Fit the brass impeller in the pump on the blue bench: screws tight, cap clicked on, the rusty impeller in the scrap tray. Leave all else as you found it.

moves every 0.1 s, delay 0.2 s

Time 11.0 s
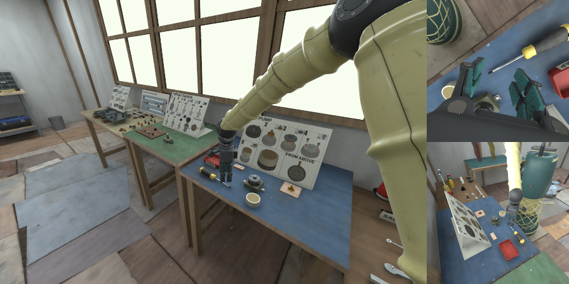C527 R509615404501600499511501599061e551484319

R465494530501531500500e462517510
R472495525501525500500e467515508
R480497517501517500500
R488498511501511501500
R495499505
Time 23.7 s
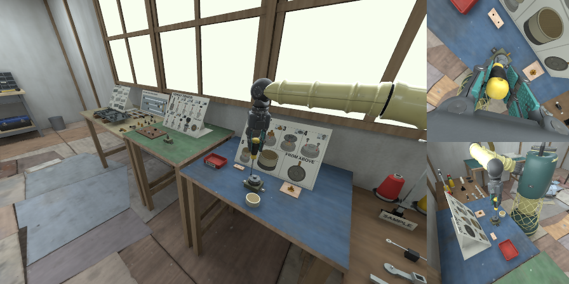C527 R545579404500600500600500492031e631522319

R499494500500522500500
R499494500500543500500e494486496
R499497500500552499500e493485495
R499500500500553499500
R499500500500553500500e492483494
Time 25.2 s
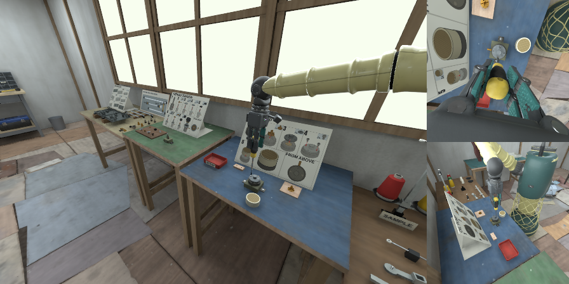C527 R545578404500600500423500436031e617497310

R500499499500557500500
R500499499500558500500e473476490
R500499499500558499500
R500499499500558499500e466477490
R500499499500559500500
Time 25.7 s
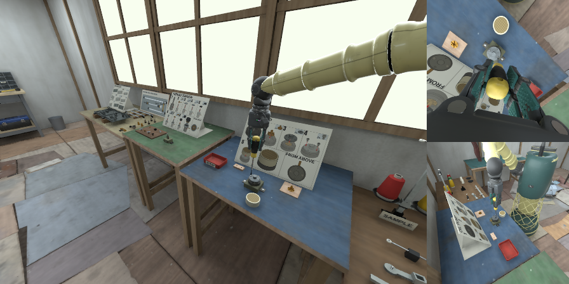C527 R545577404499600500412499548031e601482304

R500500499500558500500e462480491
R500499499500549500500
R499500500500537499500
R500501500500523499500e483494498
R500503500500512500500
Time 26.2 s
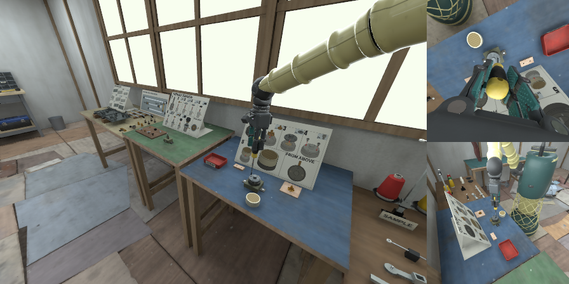C527 R545577404499600500488500599031e586474300

R501504499500505500500
R500505499500500500500
R499503500500481500500
R499503501499458500500e531515509
R500503501499445501500
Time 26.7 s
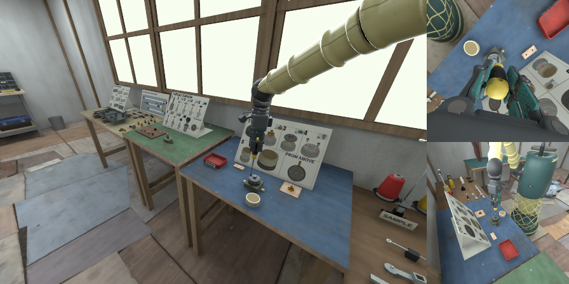C527 R545579404500600501511499599031e581472299

R500503500499442501500e542523511
R499503499500442501500
R499503499499442501500e537525512
R500503500499442501500
R501503500500442501500e533528511
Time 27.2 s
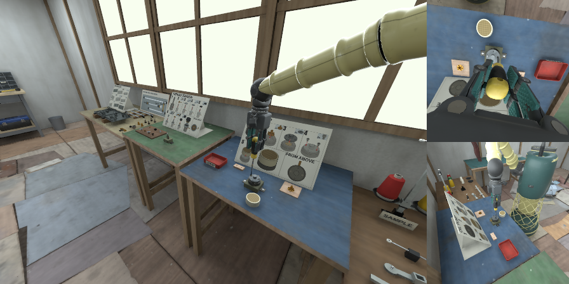C527 R545579404501600501426500567031e599481304

R500503500500442501500
R500503500500442501500e527527511
R500503501499443501500
R501503501499444501500e522527511
R501503501499445501500
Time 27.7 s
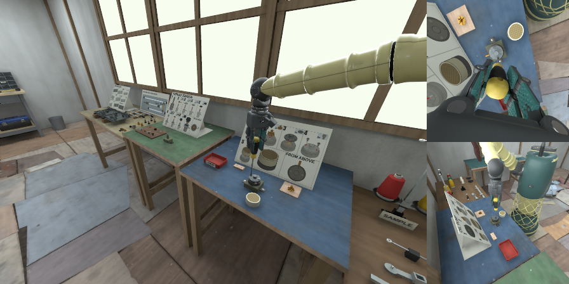C527 R545579404501600501410501456031e616496310

R500503500500445501500e518525509
R499503500500445501500
R500503500499445501500e514523509
R500503501499445500500
R500503500499445500500e511521508
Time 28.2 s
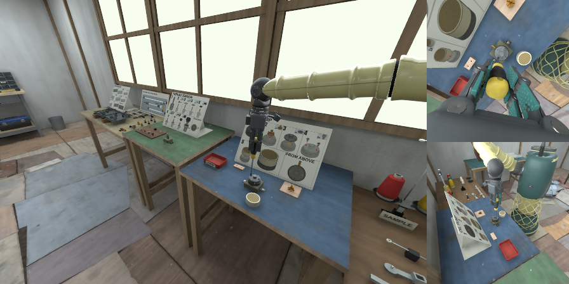C527 R545579404500600501491501400031e625508314

R500503500500445500500
R500503500500446500500e509520507
R500503500500447500500
R500503500499447500500e507518507
R500503500499451500500
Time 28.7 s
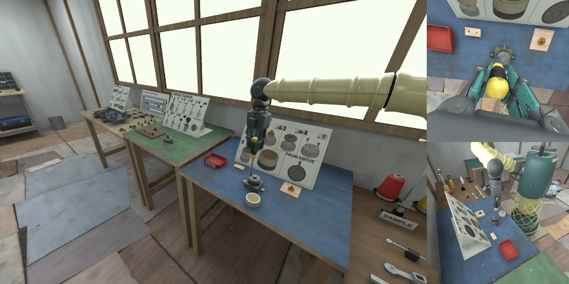C527 R545579404500600501574500432031e628516317

R501503501500469500500
hold
R500503500500498500500
hold
R500502500
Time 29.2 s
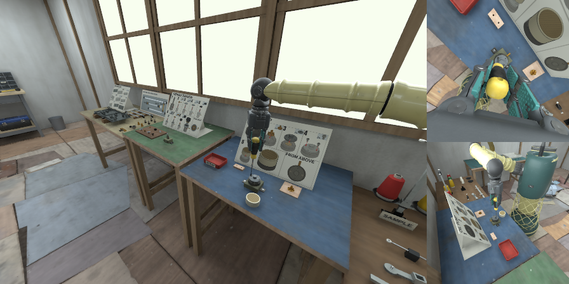C527 R545579404500600500600500492031e631521319

R500499500
R500495500500503500500
R499494500500522500500e498494498
R499496499500543499500e496489496
R499498500500552499500e494485495
R500499500500553500500
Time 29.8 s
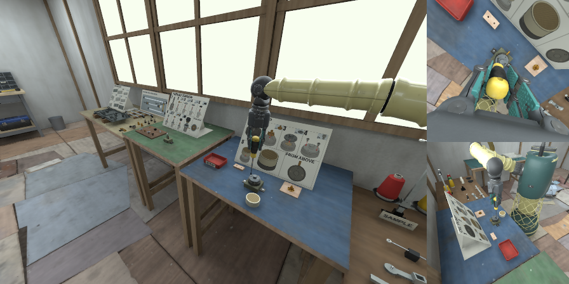C527 R544577404499600500595501469031e630520319

R500499500500553500500
R500499500500553500500e492483493
R500499500500554499500
R500500500500554499500e490483494
R500498500500553500500
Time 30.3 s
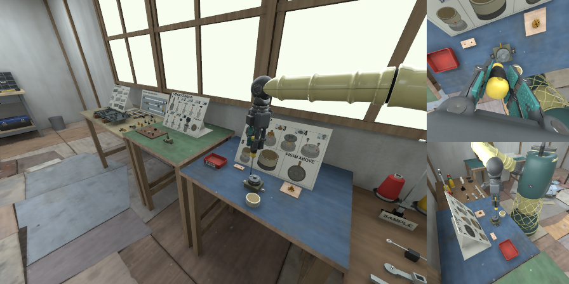C527 R545577404500600500515500401031e625509314

R500499499500553500500
R500499499500554500500e486480492
R500499500500554500500
R501500500500555500500e483479492
R500499499500556499500
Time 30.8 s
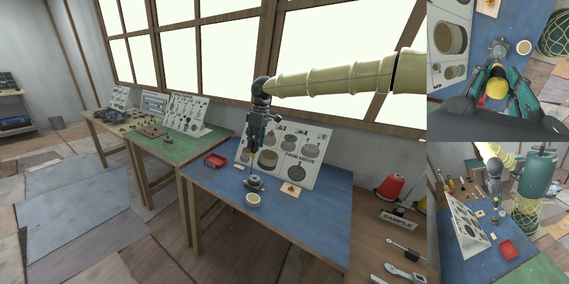C527 R545577404500600500430500428031e620500311

R499499499500556499500e478478491
R499499499500557500500
R501500499500558500500e474477490
R500498499499559500500
R499498499499559500500e467476490
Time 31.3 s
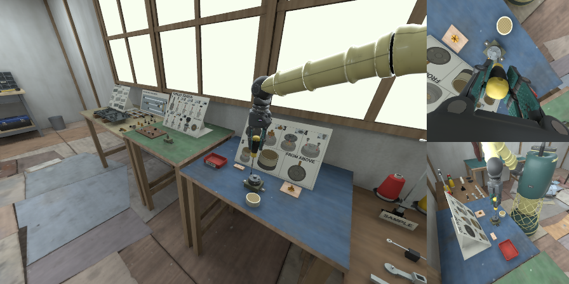C527 R545577404500600500407500538031e605485305

R499499499500559499500e465478490
R500500499500558499500
R500500499500548499500
R499499500500536499500e474488494
R500501500500523500500
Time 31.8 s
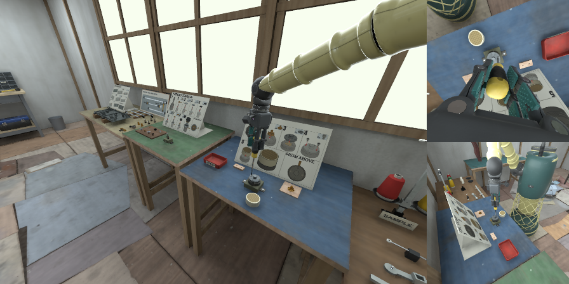C527 R545577404500600500488500599031e586474300

R501503500500513500500
R500505499500506500500
R498505499500500500500
R499506500500480500500
R500506501499457501500e534516509
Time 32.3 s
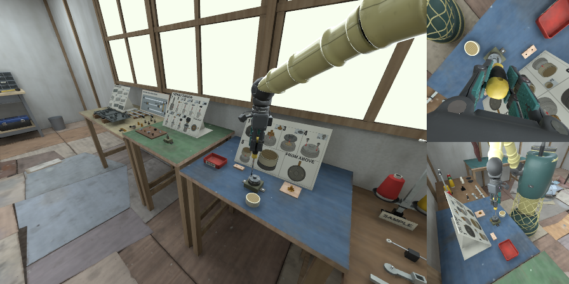C527 R545578404500600501511499599031e581472299

R501506501499445501500e544522512
R501505501499442501500e544524512
R500504500500442500500e539525511
R500504500500442501500e536526511
R501504500499442501500e534526512
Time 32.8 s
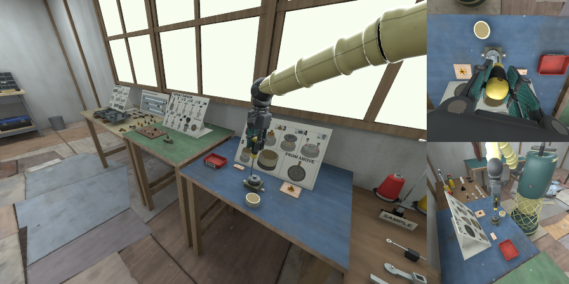C527 R545578404501600501426500567031e600481304

R501504500499442501500e532527512
R500504500499442501500e529527511
R500503500500442500500e525527511
R500503501500443501500
R501503501499445501500e520525510
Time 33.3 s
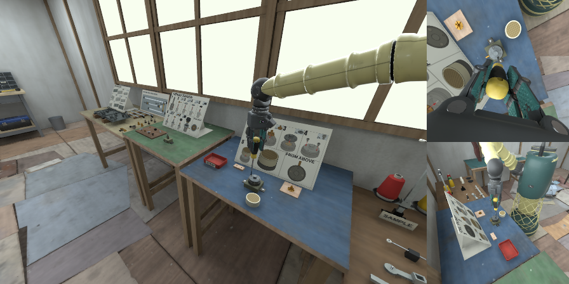C527 R545579404501600501406501466031e615494309

R500503501499445501500
R500503501500445500500e516524510
R499503501500444500500
R500503501500444501500e514523509
R500503501500445501500
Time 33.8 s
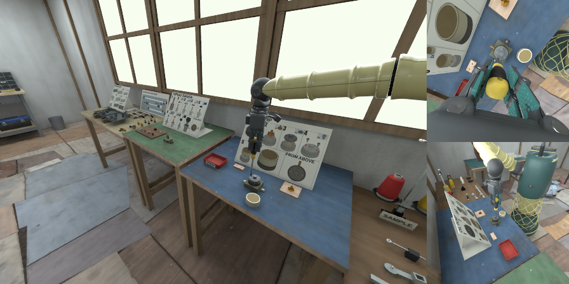C527 R545579404500600500481501402031e623506314

R500502500500445500500e511521508
R500502500500445500500
R499502501500447500500e508519507
R500502500500448500500
R500502500500447500500e508518506
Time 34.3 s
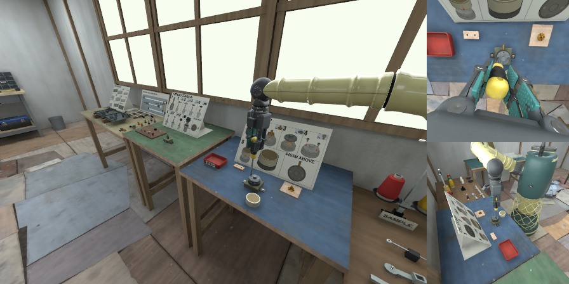C527 R545579405500600500574500432031e628516317

R500502500500451500500
R500502500500469500500
hold
R500502500500498500500
hold
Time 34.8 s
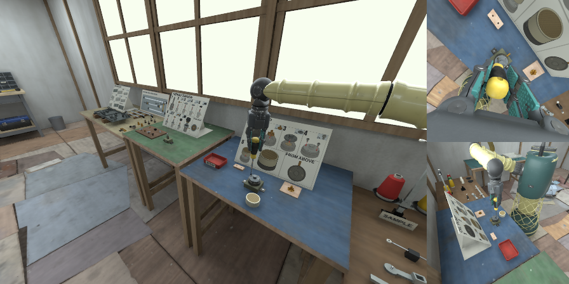C527 R544579404500600501600500492031e631521319

hold
R500499500
R500495500500503500500
R500494500500522500500e497494498
R500495500500543500500e495488496
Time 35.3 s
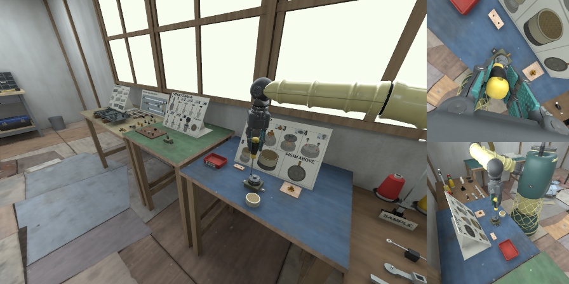C527 R544578404500600500600500491031e630521319

R500498500500552500500e494485495
R500499500500553500500
R500500500500553500500e492483494
R501498500500553499500
R501499499499554500500e491483494
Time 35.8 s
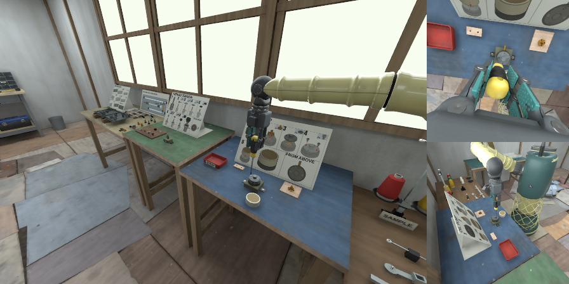C527 R545577405499600500553501415031e627513316

R500499499500554500500
R500499499500553499500e490482493
R500499499500553500500
R500500499500554500500e487480492
R500499499500555500500
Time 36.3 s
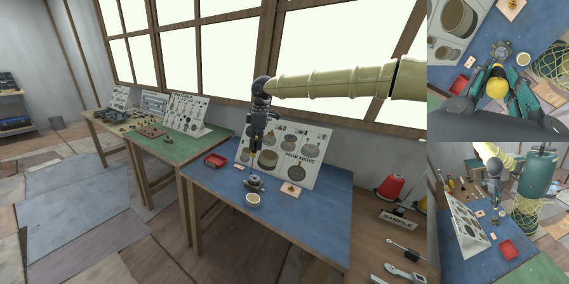C527 R545577404500600500455500411031e622503312

R499499499500555499500e482479491
R499499498499556499500
R499499499500556500500e479477491
R499498499500557500500
R499499498500558500500e473476490
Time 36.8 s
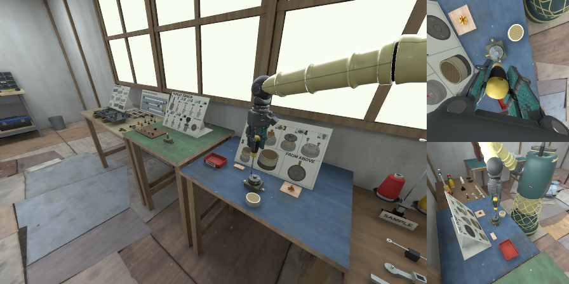C527 R545577404500600500401500484031e614493308

R499500499500559499500
R499499499500559499500e467477490
R499498500500558500500
R499499500500557500500
R499500500500549500500e465483493
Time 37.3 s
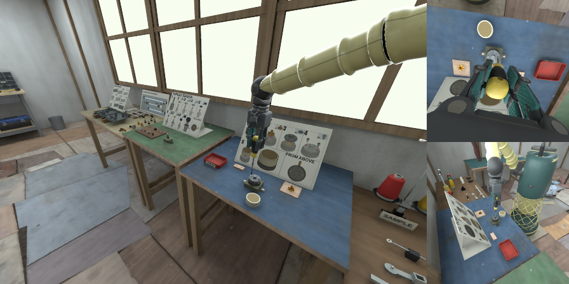C527 R545577403500600500451500587031e595478302

R499500500500537499500
R500502500500523499500
R500503500500512500500
R500504500500505500500
R500504499500500500500
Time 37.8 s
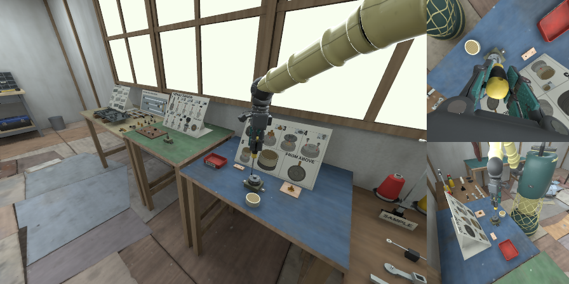C527 R545578404500600500510500599031e581472299

R500504499500481500500e518508505
R500503499500458500500e535516508
R501503500499446500500
R502503500499442501500e542523511
R501503500499442501500
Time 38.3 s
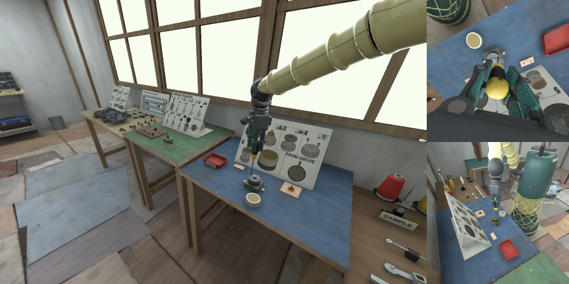C527 R545579403500600501471499596031e588475300

R501503500499442501500e538526512
R501503500500442501500
R501503500500442501500e532528511
R501503501499442500500
R501503501499442500500e526528512
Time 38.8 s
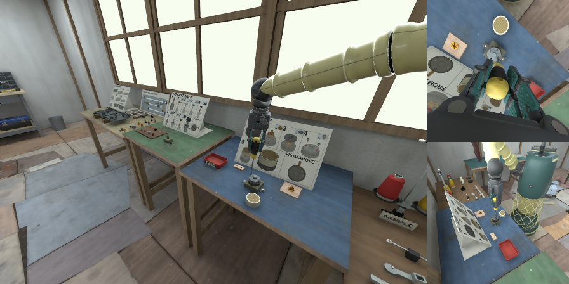C527 R545579404500600501402500520031e607486306

R501503501499443501500
R501503501500444501500e521526510
R500503501500445501500
R500503501500445500500e516524510
R500503501500445500500
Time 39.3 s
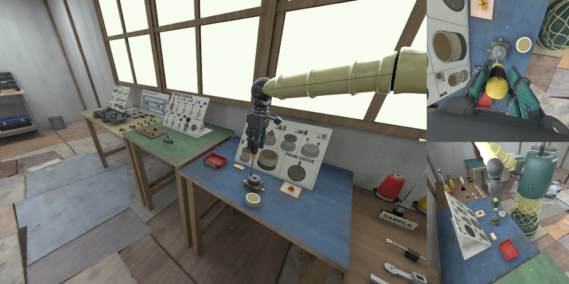C527 R545578404500600500443500418031e621502312

R500503501499445501500e513523509
R499503501499445501500
R499503501500445501500e511521508
R499503500500445500500
R499503500500446500500e509520508
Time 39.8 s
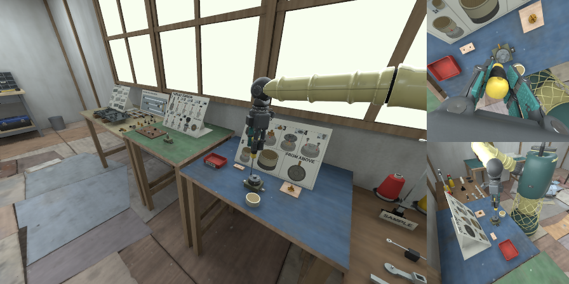C527 R545578405500600500541500409031e627512316

R499503500499447500500
R500503500499448501500e507518506
R500503499499451501500
R500503499500469500500
hold
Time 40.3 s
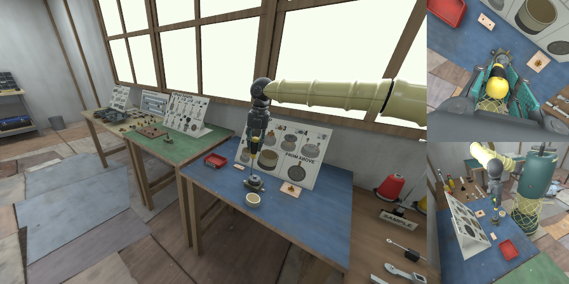C527 R545578405499600501598501483031e630521319

hold
R500503500499499500500
hold
hold
R500499500
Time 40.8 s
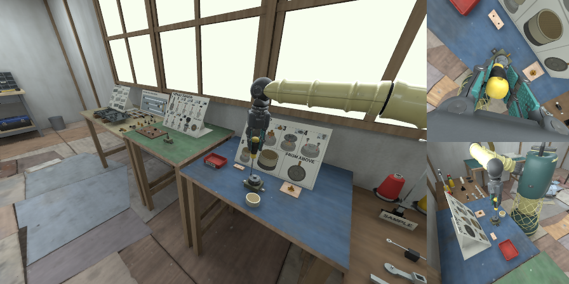C527 R544578405499600501600501492031e630521319

R499495501499503500500e499500501
R500494501500522500500e497495499
R500496500500543499500e496488496
R500498499500552499500e494484494
R500499500500553499500
R501499500500553500500e494484493
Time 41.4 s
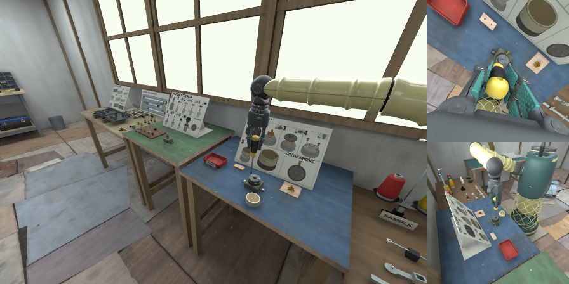C527 R544577405500600500587500451031e628517318

R501498500500553500500
R501499499500553500500e493483493
R500499499500554499500
R500499499500554499500e490481492
R500499498500553500500
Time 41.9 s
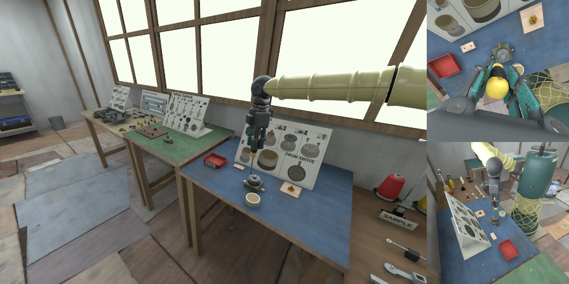C527 R545577405500600500515500401031e625510315

R500500498500553500500e488481491
R500499498500555500500
R500499498500555500500e483478491
R499499498500556499500e482478491
R499500499500556499500
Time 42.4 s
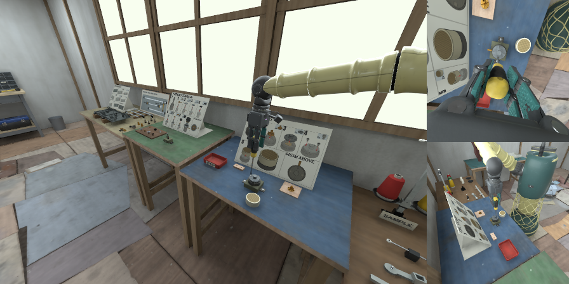C527 R545577404499600500417500445031e617496309

R499499499500556500500e476477491
R498498499500556500500
R499499499500557500500e471477490
R499499499500558500500
R499499499500558500500e464477490
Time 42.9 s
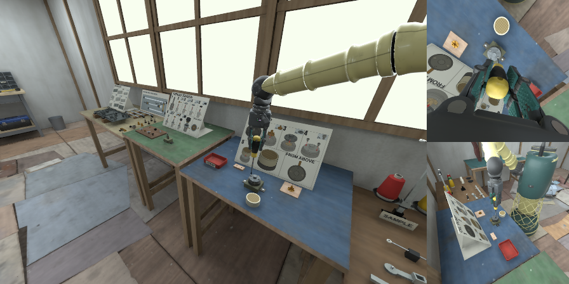C527 R545577403500600500407500537031e606486305

R498499499499558499500e462479492
R498500500499550499500
R499500501500538499500
R500501500501524500500e483493496
R500502500501513500500
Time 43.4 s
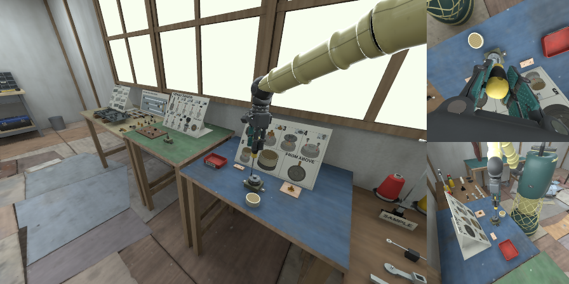C527 R545577403500600500493500600031e584473300

R501504500500506500500
R499505500
R500505499500483500500
R501503499500459500500e532514508
R502503500499446500500
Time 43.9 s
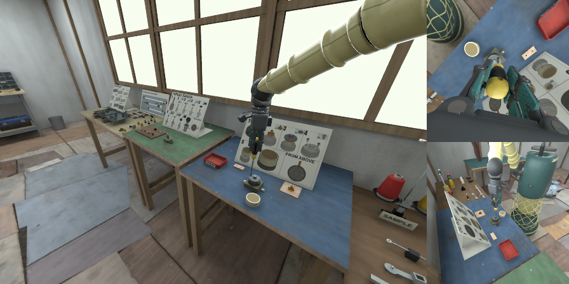C527 R545579403500600500512500599031e582472299

R502503500499443501500e543524511
R501503500499442501500
R501503500499442501500e538527512
R502503500499442501500
R502503500500442501500e533528511
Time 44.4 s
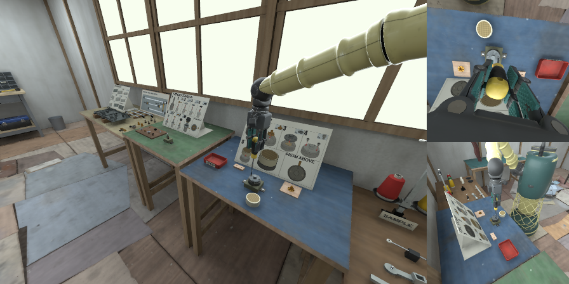C527 R545578403501600501428500569031e600481303

R501503500500442500500
R501503501499442500500e525527512
R501503502499443500500
R501503502499444501500e520526511
R500503501500444500500
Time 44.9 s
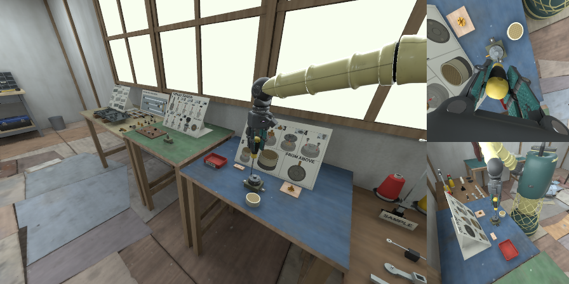C527 R545578404500600501409501458031e618497310

R500503501500445500500e516524510
R500503501500445500500
R500503502499445501500e513523509
R499503501500445501500
R499503500500445500500e510521508
